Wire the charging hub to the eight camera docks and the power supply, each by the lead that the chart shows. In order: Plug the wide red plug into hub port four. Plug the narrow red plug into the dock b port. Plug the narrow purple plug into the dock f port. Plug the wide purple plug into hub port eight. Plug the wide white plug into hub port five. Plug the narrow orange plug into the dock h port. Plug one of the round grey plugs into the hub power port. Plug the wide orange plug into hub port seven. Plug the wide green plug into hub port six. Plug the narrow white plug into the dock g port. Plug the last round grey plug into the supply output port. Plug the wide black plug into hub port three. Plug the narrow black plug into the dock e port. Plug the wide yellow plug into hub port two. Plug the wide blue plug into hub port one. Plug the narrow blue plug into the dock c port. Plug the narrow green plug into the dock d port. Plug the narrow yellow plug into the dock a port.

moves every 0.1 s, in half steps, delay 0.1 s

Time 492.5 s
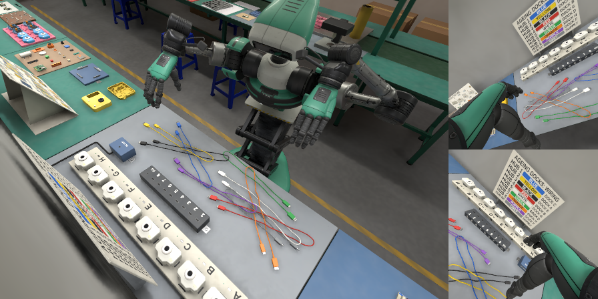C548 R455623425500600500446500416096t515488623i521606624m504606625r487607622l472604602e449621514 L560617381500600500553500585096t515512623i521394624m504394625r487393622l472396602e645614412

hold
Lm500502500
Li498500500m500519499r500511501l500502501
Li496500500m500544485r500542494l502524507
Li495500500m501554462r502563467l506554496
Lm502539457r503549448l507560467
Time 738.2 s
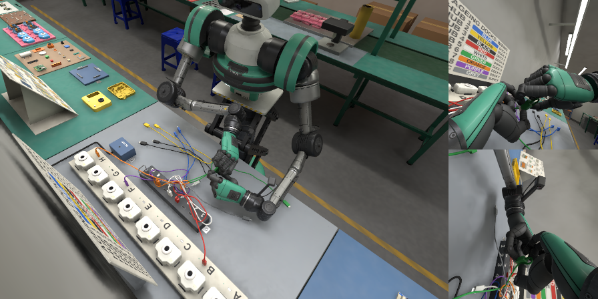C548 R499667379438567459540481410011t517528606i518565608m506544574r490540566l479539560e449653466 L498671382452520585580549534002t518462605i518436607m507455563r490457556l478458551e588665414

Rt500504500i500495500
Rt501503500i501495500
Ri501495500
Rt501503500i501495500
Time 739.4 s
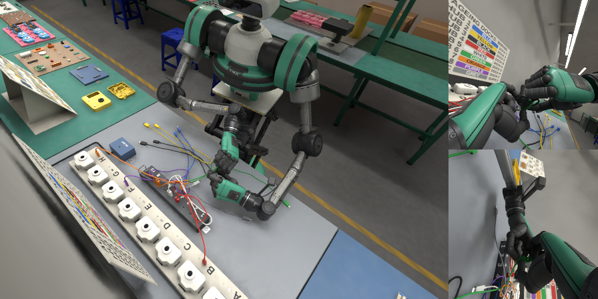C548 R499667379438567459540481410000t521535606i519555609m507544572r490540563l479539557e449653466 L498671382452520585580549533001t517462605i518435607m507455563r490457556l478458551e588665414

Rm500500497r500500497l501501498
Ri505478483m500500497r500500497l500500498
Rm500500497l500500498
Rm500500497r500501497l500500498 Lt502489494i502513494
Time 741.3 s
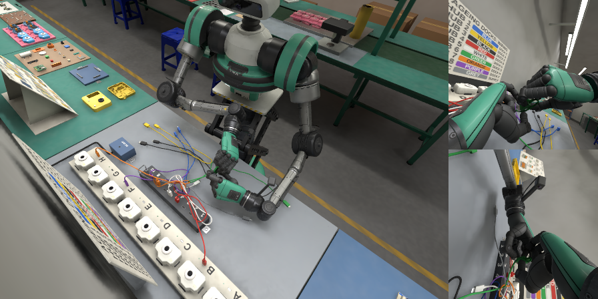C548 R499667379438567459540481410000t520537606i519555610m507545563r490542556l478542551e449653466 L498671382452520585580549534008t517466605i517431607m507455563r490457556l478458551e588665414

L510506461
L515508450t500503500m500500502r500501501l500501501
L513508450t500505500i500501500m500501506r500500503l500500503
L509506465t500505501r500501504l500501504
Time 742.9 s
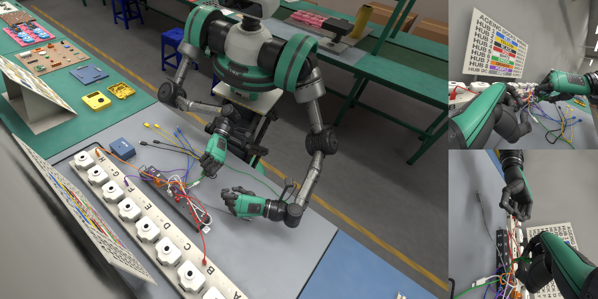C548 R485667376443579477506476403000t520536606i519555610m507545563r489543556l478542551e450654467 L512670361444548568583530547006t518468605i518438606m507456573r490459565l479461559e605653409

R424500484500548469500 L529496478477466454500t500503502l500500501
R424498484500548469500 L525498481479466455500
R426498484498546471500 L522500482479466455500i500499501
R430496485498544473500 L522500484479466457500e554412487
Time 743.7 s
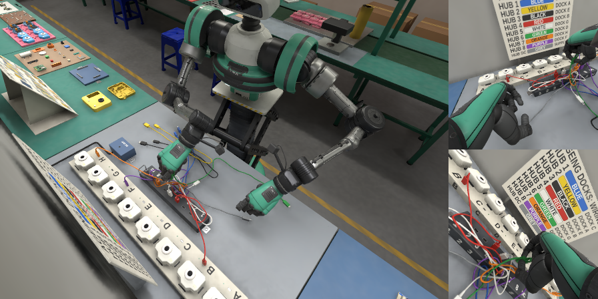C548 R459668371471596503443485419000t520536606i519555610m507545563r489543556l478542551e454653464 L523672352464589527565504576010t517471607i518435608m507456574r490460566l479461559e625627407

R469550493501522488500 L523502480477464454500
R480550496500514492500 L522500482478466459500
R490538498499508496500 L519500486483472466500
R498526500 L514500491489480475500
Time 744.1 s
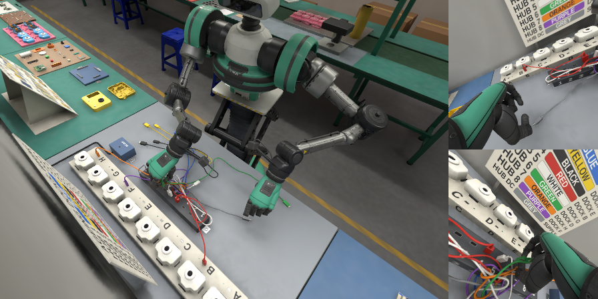C548 R452678370483598507429493430000t520536606i519555610m507545563r489543556l478542551e457654464 L529673348491600505544500590010t518471607i518435608m507456574r490460566l479461559e621628403

R500512500 L507500495493488484500
L502500498
hold
hold
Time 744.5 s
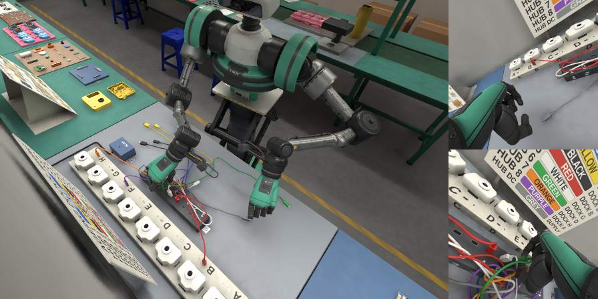C548 R451681370483598507428493431000t520536606i519555610m507545563r489543556l478542551e457655464 L531673346500600500537500593010t518471607i518435608m507456574r490460566l479461559e619630402

L494494499496504499500
L486488497491512496500
L475476495481522492500
L465470492474530488500
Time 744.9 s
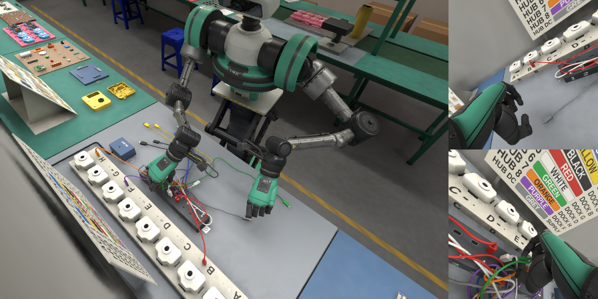C548 R451681370483598507428492431000t520536606i519555610m507545563r489543556l478542551e457655464 L529671346502600496542503591010t518471607i518435608m507456574r490460566l479461559e618631401

L455470490468538487500
L451474490466542487500
L452484488466542487500
L453492488466540487500
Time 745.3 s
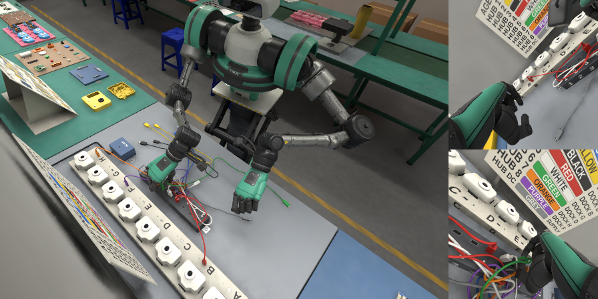C548 R451681370483598507428492431000t520536606i519555610m507545563r489543556l478542551e457655464 L520665343507596473565517574010t518471607i518435608m507456574r490460566l479461559e615633399

L453496488466540487500
L451496490464542486500
L453498490464540486500
L457498491468538487500
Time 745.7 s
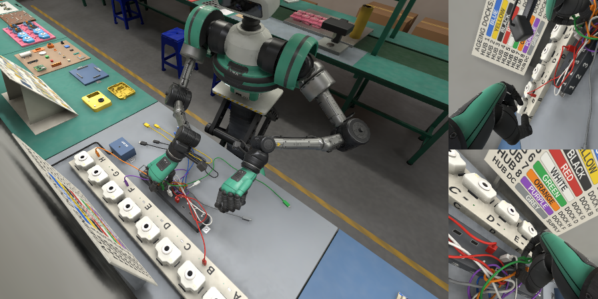C548 R451681369483598507428492431000t520536606i519555610m507545563r489543556l478542551e457655464 L510664340505586449585524548010t517471607i518435608m507456574r490460566l479461559e611635398

L469498493477528491500
L478498495485518495500
L490498498492510498500
hold
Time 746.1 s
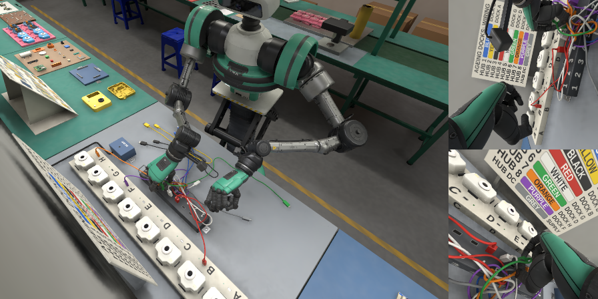C548 R451681369483598507428492431000t520536606i519555610m507545563r489543556l478542551e457655464 L504664338499577436593525528010t518471607i518435608m507456574r490460566l479461559e609636397

hold
hold
R503502505500494500500 L500500500
R505506507500486500500e485506515
R504508509500482498500
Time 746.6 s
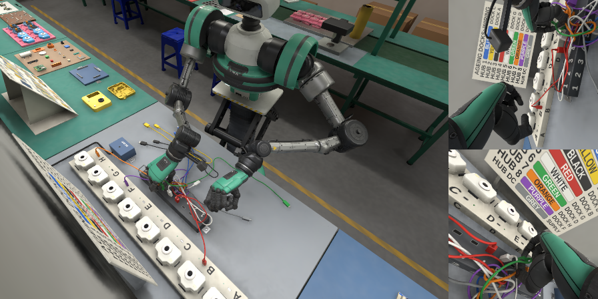C548 R452681370483598507429492430000t520536606i519555610m507545563r489543556l478542551e457655465 L504664338498577436593525527010t517471607i518435608m507456574r490460566l479461559e610636397

R505506507500484498500
R503508505500494498500
R502512502500502500500
R500512500500508500500
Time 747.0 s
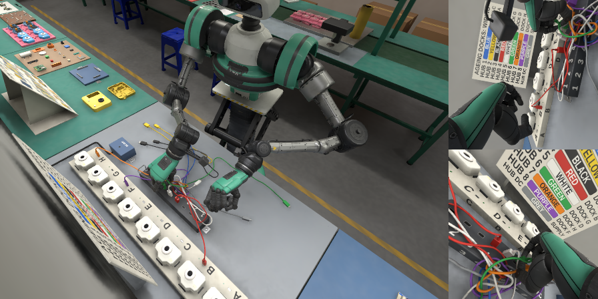C548 R453683371483598505436493424000t520536606i519555610m507545563r489543556l478542551e454656468 L504664338498577436593525527010t517471607i518435608m507456574r490460566l479461559e610636397

R500512500500508500500
R500512500500492500500
R500514502500478500500
R500514502502484500500
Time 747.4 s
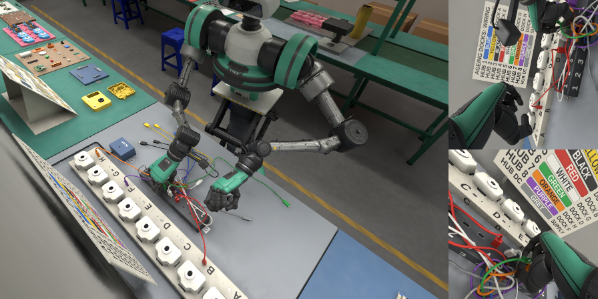C548 R453684371483598505435493425000t520536606i519555610m507545563r489543556l478542551e455657468 L504663338498577436593525527010t517471607i518435608m507456574r490460566l479461559e610636397

R498514502502502500500
hold
hold
hold
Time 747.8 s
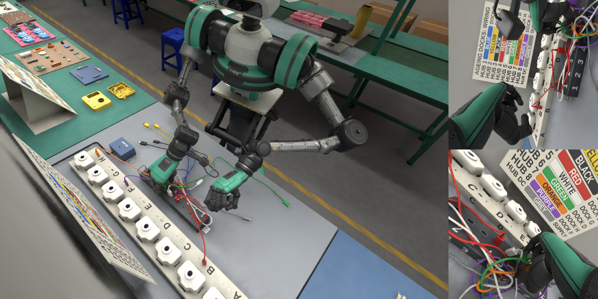C548 R453684371483598504438493422000t520536606i519555610m507545563r489543556l478542551e454657468 L504664338498577436593525527010t517471607i518435608m507456574r490460566l479461559e609636397

hold
R500516502
R500522502502498500500
R500528502
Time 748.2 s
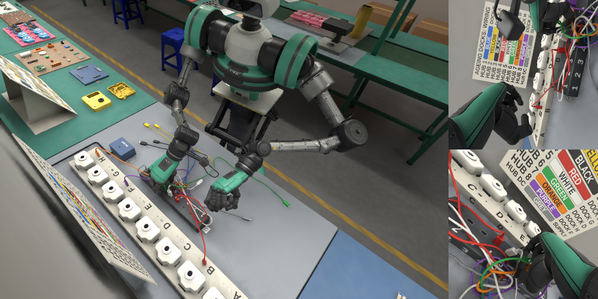C548 R453684371483598504438493422000t520536606i519555610m507545563r489543556l478542551e454657469 L504663338498577436593525527010t517471607i518435608m507456574r490460566l479461559e610636397

R498532502
R498532502
R500528502
hold
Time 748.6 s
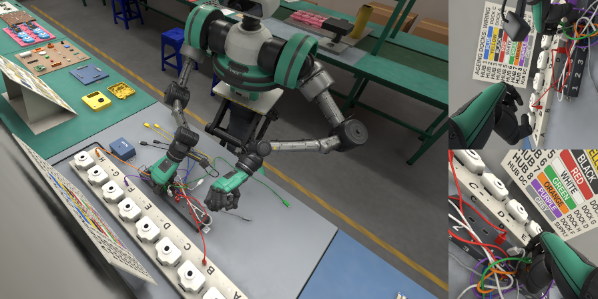C548 R453686371483598504439492421000t519536605i519555610m507545563r489543556l478542551e454657469 L504663338498576436593525527010t517471607i518435608m507456574r490460566l479461559e609636397

hold
R500522502t501522487 Lt500501500i500499500
R500516502502500500500t500513496i503486491m500500502r500500502l500499501
R500510502500500500500t499493507i499508503m500499507r500499504l501499503
R500504502t497478509i497526505m500499508r501498508l501497506
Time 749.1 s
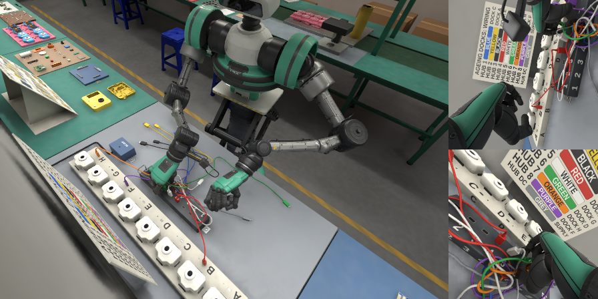C548 R453686371483598503439492421000t519536606i518555610m507545563r490543557l478541552e454658469 L504664338498577436593525527011t518472607i518434608m507456574r490460566l479461559e609636397

R500502502500500500500t498473507i496530505l501498507
R500500500t495478502i498520502m500501508r500499505
Rt496483499i499506500m500501508l500500502
R502502500t498487499m499501507l500500501
